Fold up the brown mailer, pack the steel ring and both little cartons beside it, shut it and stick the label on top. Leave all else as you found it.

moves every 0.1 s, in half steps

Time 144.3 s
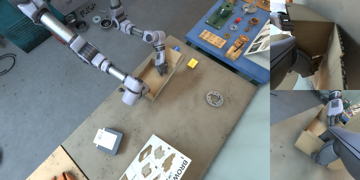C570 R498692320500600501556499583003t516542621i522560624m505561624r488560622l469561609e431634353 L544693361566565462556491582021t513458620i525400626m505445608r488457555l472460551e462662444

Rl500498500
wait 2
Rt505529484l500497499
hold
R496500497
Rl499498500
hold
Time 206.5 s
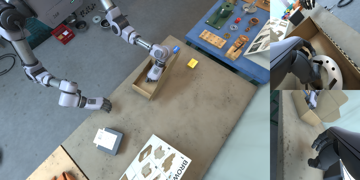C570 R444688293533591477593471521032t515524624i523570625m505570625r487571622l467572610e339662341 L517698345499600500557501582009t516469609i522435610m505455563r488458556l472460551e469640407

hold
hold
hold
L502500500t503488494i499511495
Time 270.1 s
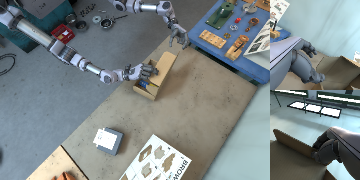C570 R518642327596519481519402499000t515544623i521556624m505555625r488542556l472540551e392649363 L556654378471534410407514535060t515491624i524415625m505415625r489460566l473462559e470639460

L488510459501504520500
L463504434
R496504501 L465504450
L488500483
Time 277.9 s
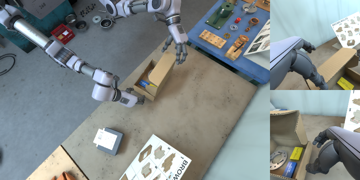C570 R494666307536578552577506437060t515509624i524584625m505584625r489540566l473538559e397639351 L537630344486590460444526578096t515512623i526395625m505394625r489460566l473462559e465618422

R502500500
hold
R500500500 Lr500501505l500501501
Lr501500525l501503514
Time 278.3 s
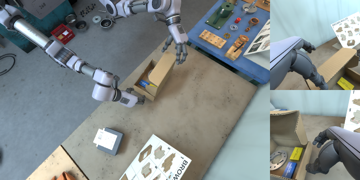C570 R494666307536578551577506437060t515509624i524584625m505584625r489540566l473538559e397639351 L537630344486590460444526578096t515512623i526395625m505394625r489460567l473463560e465618423

Lr499474550l499489539
Lr496446550l492457547
Lr495437528l487436528
Ll490450506
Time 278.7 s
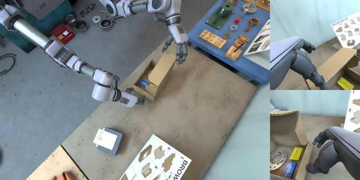C570 R494666307536578551577506437060t515509624i524584625m505584625r489540566l473538559e397639351 L537630344486590460444526578096t515512623i526395625m505394625r486413624l466425610e465618423

Ll495477495
Lr499494499l498491496
R505510507 L500508502502500502500
R515524522500500502500 L503524504505500505500t500501500
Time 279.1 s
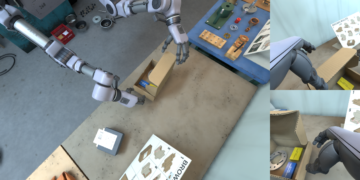C570 R495667308536578551577506437060t515509624i524584625m505584625r489540566l473538559e397639351 L537631344485591460444526579096t515512623i526395625m505394625r484394622l461399604e465617423

R523536535 L505538505507500509500
R525540537 L505542507507500509500
R518534528 L503534506505500507500
R508522513 L498528502
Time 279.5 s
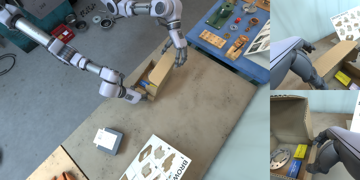C570 R499675315536578552577507437060t515509624i524584625m505584625r489540566l473538559e399640356 L538639345479591464442518580096t515512623i526395625m505394625r484394622l460399604e467616423

R502514502 L496522501
R500514498 L496524501
R500512498 L496524503
R500512500 L496524503
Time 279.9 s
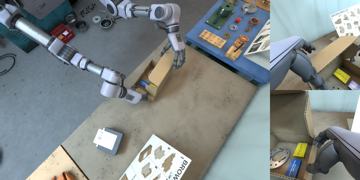C570 R499677315536578551577507437060t515509624i524584625m505584625r489540566l473538559e399640356 L537643346479591464442518580096t515512623i526395625m505394625r484394622l460399604e466619424

R500510500 L487516508
L472508520502500502500
L460506530
Rt499502501 L456506530503500504500
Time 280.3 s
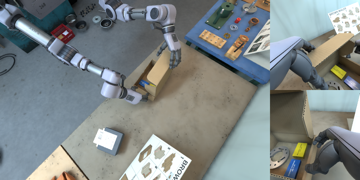C570 R500678314536578552577507437061t516508624i524584625m505584625r489540566l473538559e400639356 L532646349479591465442517580096t515512623i526395624m505394625r484394622l460399604e461627426

Rt498502501 L457512528
R499506504t498502501 L461518527503500504500
L461526527503500506500
Rt498503500 L463534525503502506500
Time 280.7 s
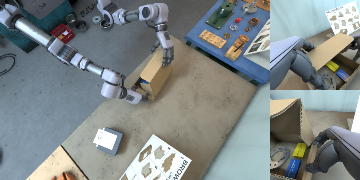C570 R500678314535578552577507437061t516508625i524584625m505584625r489540566l473538559e399639356 L524649354478591466441515579096t515512623i526393624m505394625r484394622l460399604e455637429

L472530518503502504500
Rt497503499 L487516510i500502501
hold
hold
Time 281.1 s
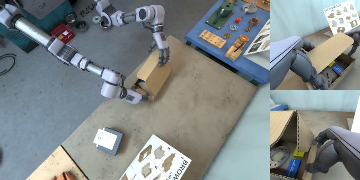C570 R499678314535578552577507437060t515509624i524584625m505584625r489540566l473538559e400639356 L520653357476591467441514580096t515512623i526393624m505393625r484394622l460399604e452641431

Li500503501
L493510505502500502500
L483526510504500503500i500504501
L476540515505500505500
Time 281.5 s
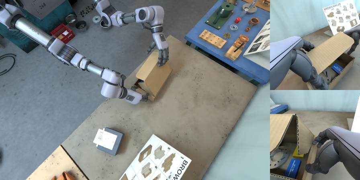C570 R500678314535578552577507437060t515509624i524584625m505584625r489540566l473538559e399639356 L518655358475591468441512580096t515512623i526394624m505393625r484394622l460399604e451642431

L476544515503502506500
L482536513503502504500i500503501
Rt498503500 L491520507i500502501
Rt498503501 Lm500501500
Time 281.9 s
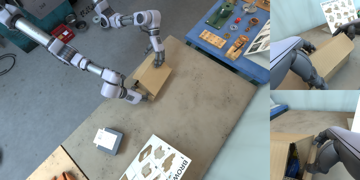C570 R499678315535578552577507437060t515509624i524584625m505584625r489540566l473538559e399639356 L515662360473591469441510580096t515512623i526396625m505393625r484394622l460399604e448646433

hold
Li500501500
Lt500497501i500502501l501503501
L502504500500498500500t500494501i500501500l501505503
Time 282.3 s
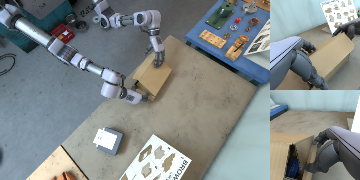C570 R499678314535578552577507437060t515509625i524584625m505584625r489540566l473538559e400639356 L515662360473591469441510580096t515511623i526397625m505393625r484394622l461402605e448646433

L504504497t500491501l502507503
L503504496500500498500t500489500l501505502
L503502496t500494501i500502501m500501501l500499500
Rt498503499 L501502496500500498500t500495502i500506502m500503501r500501500
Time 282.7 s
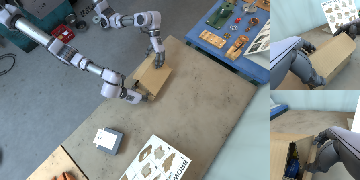C570 R499678314535578552577507437060t515509625i524584625m505584625r489540566l473538559e400639356 L516662359474591468441511580090t515500624i526397625m505394625r484394622l462406607e448646433

L501504496497500494500
L499506496492500489500t500495501i499507501m500504500l500501501
L500508498490500485500t500496500m500503500
L500510498490500483500
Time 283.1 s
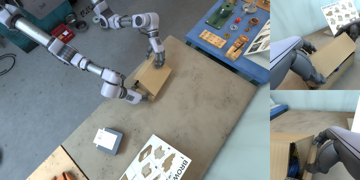C570 R499678315535578552577507437060t515509624i524584625m505584625r489540566l473538559e400639356 L516663358482591463442521579082t515498626i525402626m505398626r484395622l462407607e446648433

L501508496490500483500
L501506496490500485500r500501500
L500506498490500489500t500498500
L500504498495500495500
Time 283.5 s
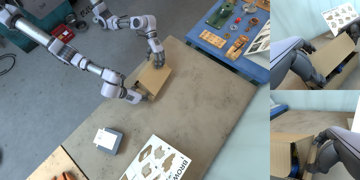C570 R499678315535578552577507437060t515509624i524584625m505584625r489540566l473538559e400639356 L517664357490590457445531578080t515497626i525404626m505398626r484395622l462407608e442651435

L500502500t500498500m500501500
hold
hold
L500502498495500493500t500498500i500502500l500499500
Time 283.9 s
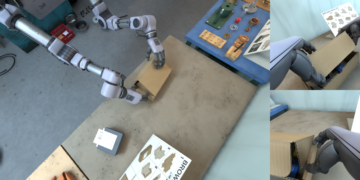C570 R499678315535578552577507437060t515509624i524584625m505584625r489540566l473538559e399639356 L517664357492590457445532577079t515496626i525404626m505399626r484396622l462407608e442651435

Rt498503500 L501502494488500483500
Rt498503501 L501504494487500482500m500501500
L501504496488500483500i500501500
L503504496488500485500t500498500m500501500l500501500
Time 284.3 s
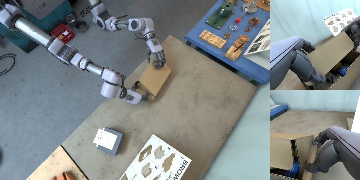C570 R499678315535578552577507437060t515509625i524584625m505584625r489540566l473538559e400639356 L518664356501586450450544574077t515495625i525406626m505400626r484396622l462407607e438654437

L503504496490500485500i500501500m500501500
L502502498494500489500
Lt500497500i500503500m500501500r500501500
L500502500498500498500t500496500i500504500m500502500
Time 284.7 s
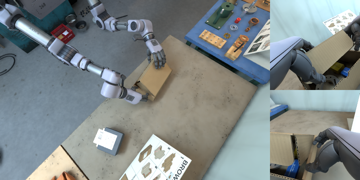C570 R499678314535578552577507437060t515509625i524584625m505584625r489540566l473538559e400639356 L519664355508584446453551572076t516495625i525406626m505401626r484396622l462408607e437655438

Lt500494500i500505500
Rt498503499 Lt499493500i500506501m500503500r500501500l500501501
Lt499492500i500507501m500503500l500502501
Lt500491500i499509501m500503500r500501500
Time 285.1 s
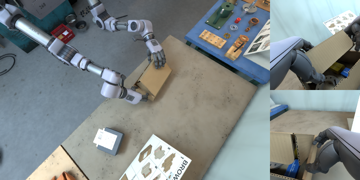C570 R499678315535578552577507437060t515509624i524584625m505584625r489540566l473538559e400639356 L519665355508583445453552571072t515492625i525406626m505404626r484397622l463409608e437655438

Lt500490499i499510500m500503499r500502500
L498502500t500489499i499511500m500503500l500501500
Lt501487499i499513500m500503500r500502500l500502501
Lt501486498i499516500m500505500r500502500l501503501
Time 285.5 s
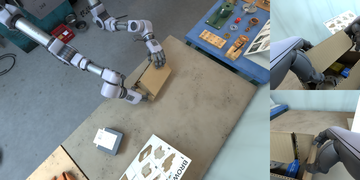C570 R500678315535578552577507437060t515509624i524584625m505584625r489540566l473538559e400639356 L519665355509583445453552571068t515490625i525406625m505408625r484399622l463411609e437655438

L496502503t501484498i499518500r500502500l501503501
Lt501482498i498520500m500505500r500503500l501504500
L498502502t500484498i499517499m500508500l501505500
Lt500486497i499517498m500509499r500503500l501507500
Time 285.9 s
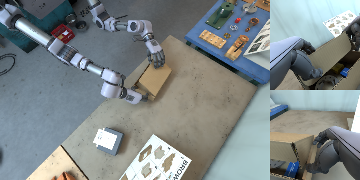C570 R499678314535578552577507437060t515510624i524584625m505584625r489540566l473538559e399639356 L518665355508583445453552571046t516477624i524417626m505414625r485402622l464416610e436655438

Lt500488497i499515498m500508499r500503500l501507500
Lt500490497i499514498m500506499l501507500
Lt499495499i499512499r500502500l501505500
Lt499499500i499510499m500502500l501504500
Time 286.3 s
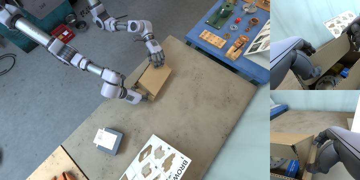C570 R499678314535578552577507437059t514510624i524584625m505584625r489540566l473538559e399639356 L518665354508583445453552571035t516472623i523421625m505422624r485405622l466425610e436655438

Lt498500500i500509499
Rt499502501 Lt499495499i499513498m500501500r500502500
L499506504502502502500t500488498i499516498m500503500r500503500
L497510504504502503500t500487497m500504500
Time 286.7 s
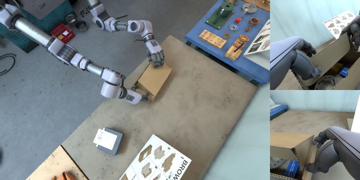C570 R499678314535578552577507437059t515510625i524584625m505584625r489540566l473538559e399639356 L518665354507584446453551572032t516471623i523424625m505425624r485408622l466427610e436655438

L495512505504500503500t500486497i499515498r500503500l500502500
L494512503503500504500t500487497i499516497m500504500r500503500l501504500
Rt500502500 L494512503503500504500i499516496m500504499r500503500
L494512503504502503500t501488496i499516496m500505499r500503500l501503500
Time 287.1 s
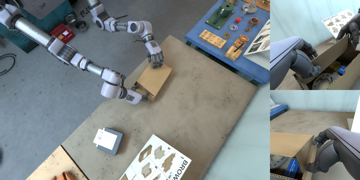C570 R499678314535578552577507437059t514510625i524584625m505584625r489540566l473538559e399639356 L517667355505584447452549573025t514468623i523428625m505427624r485411622l467430610e436655438

L494512503504502503500t501487496m500505499r500503500l501503500
Rt500501499 L494510503504500503500t502486495i499514497r500503500
Lt502485495i499514497m500505499r500503500
Lt503484494i499514496m500505499r500503500
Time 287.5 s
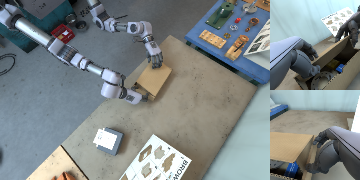C570 R499678314535578552577507437060t515509624i524584625m505584625r489540566l473538559e399639356 L517669355504586448451547574021t514466623i523430625m505429624r486415622l468433610e436655438

Lt503483494i499515496m500506499r500504500
Lt503483494i499516496m500507499r500504500l500501500
L497504504i499516496r500504500
L497504504503502504500t502491497i500508498m500503499r500501500
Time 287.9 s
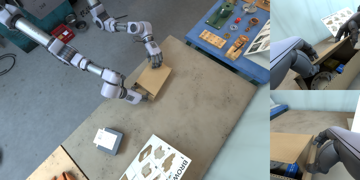C570 R499678314535578552577507437060t515509624i524584625m505584625r489540566l473538559e399639356 L517669355504586448451547574016t513463622i522433625m505431624r486419622l468434610e436655438

L497506506508502511500t501500500i500500499m500499500r500498500l500499500
L495508507512500517500t500502500i500498500m500498500r500497500
Rt499501501 L495508507515500518500t500502500r500497500l500498500
L495508507515500520500i500499500m500500501r500497500l500498500
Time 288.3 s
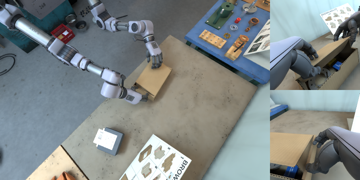C570 R499678314535578552577507437059t515510624i524584625m505584625r489540566l473538559e399639356 L516670356494589455447536577028t514471624i523429625m505426624r486416622l468432610e438653437

Rt499501501 L495510507515500520500t500497499i500499500m500501500l500498500
L495512507515502518500t500498499i500496500m500499500r500495500l499496500
L493518507510502513500t500497498r500497500l499496500
L493522507508500511500t500495498i500499500r500499500
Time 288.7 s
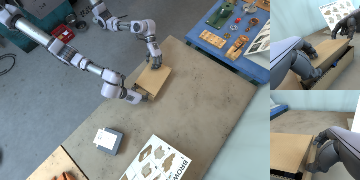C570 R500678314535578552577507437060t515510625i524584625m505584625r489540566l473538559e399639356 L514672357485591461444524579037t514476624i523426625m505421624r486412622l467428610e441651435

L493524507507500509500t500493497r500501500
L495522505507500507500t500491497r500502500
Rt499500499 L496522503t500489497m500506500r500503500
L496522503503502504500t500487497m500507500
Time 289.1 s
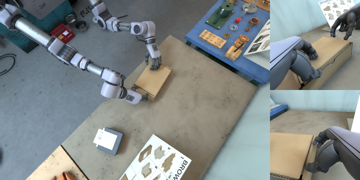C570 R499678314535578552577507437059t515510625i524584625m505584625r489540566l473538559e399639356 L513676358482591463443521579037t514477623i523427625m505421624r485411621l467427610e441652436

L496522503t500486497m500506500r501506500
L496526503t500485497
Lt500484496m500507500r501507500
L494524503505500505500t500483496r501508500
Lt500482496m500508500
Lt500481495m500509499r501509501
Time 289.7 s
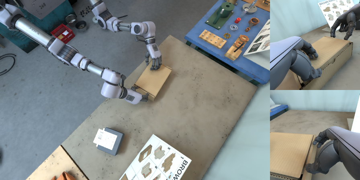C570 R500678314535578552577507437060t515509624i524584625m505584625r489540566l473538559e399639356 L514676358483591462443522579036t514476623i523427625m505421624r485411621l467427610e441652436

Lt500480495r501510501
Lm500510499r501511500
L492526503t499479494m500511499
Rt500501501 Lt499478494r501512500
Lm500512499r501513500
Lt499477493m500513498r501514500
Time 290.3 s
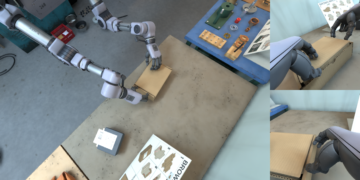C570 R500678314535578552577507437060t515509624i524584625m505584625r489540566l473538559e399639356 L514676358483591462443522579036t514475623i523427625m505421624r486412622l467427610e440652436

Lt499476493
Lt499475492m500514498r501515499
hold
L492524503t500482494i500497500m500511498r501513499l499495500
L491520505t500489497i501493501m500505500r501509500l498491500
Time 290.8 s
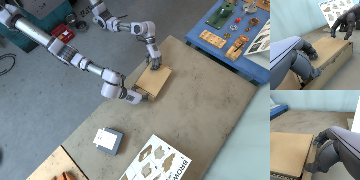C570 R500678314535578552577507437060t515509625i524584625m505584625r489540566l473538559e399639356 L514676358483591462443523579034t513474623i523427625m505422624r486413621l466426610e440652436

L491516507t500496499i501490501m500500501r500504501l498489500
L489514510t500504500i501488500m500493502r500501501l498489500
Rt499501499 L491510509t500510501i501491500m500489502r500498501l499495500
L491506509t500515501m500487501r500496501
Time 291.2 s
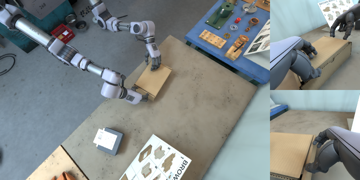C570 R500678314535578552577507437060t515509625i524584625m505584625r489540566l473538559e399639356 L513675359483591463443522580042t513475623i524415626m505420625r485411622l464413609e440653437

L493502507t501517501m500488500r500495501l500498500
Rt499500500 L495500507t501513500m500495499r500495501
L497498504t501508500m500499499r500495500
L498498502i500499500m500502500r500496500
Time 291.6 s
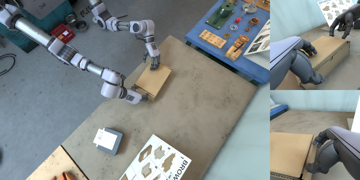C570 R499678315535578552577507437059t515510624i524584625m505584625r489540566l473538559e399639356 L512675361481591464443519580070t514494624i524412626m505407625r485403623l463412610e440653437

Lm500503500r500497499
Lm500503500r500499499
Lr500500499
Rt498499500 Lr500501499
Lr500502500
Lr500503500
Lr500503500
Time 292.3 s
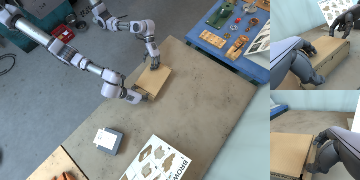C570 R499678315536578552577507437059t515510624i524584625m505584625r489540566l473538559e399639356 L512675361480591464443519580070t515496624i524411626m505410625r485404622l463412610e440653437

L498502502r500503500
L498508502500498500500
Rt499499501 L498514502r500502500
L496518503r500502500
L496520503
